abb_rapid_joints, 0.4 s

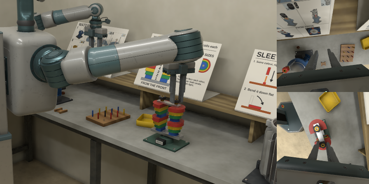R joints 112 46 -109 104 -77 83 157, 594 -273 210, 0 0 -100, 98 -22 0, 30. L joints 99 58 -83 98 97 -104 -121, 591 393 263, 0 0 -100, 30 -96 0, 42. Torso joints 678. Base. Camera -483 -1404 707, 58 76 -29, 80 -60 5
T_ROB_R: MoveAbsJ [111.8,46.4,-109.1,104.3,-76.5,83.4,157.3], vmax, fine, tool0;
T_ROB_R: g_MoveTo 29.7;
T_ROB_L: MoveAbsJ [99.3,57.9,-82.9,98.3,97.1,-103.9,-121.3], vmax, fine, tool0;
T_ROB_L: g_MoveTo 41.7;
Set_torso [677.9];
Set_base [0.0,0.0,0.0];

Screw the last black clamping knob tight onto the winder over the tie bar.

T_ROB_R: MoveAbsJ [112.1,46.2,-109.6,104.3,-76.3,83.1,168.4], vmax, fine, tool0;
T_ROB_R: g_MoveTo 41.7;
T_ROB_L: MoveAbsJ [99.3,57.9,-82.9,98.3,97.1,-103.9,-121.2], vmax, fine, tool0;
Set_base [0.1,0.1,0.0];
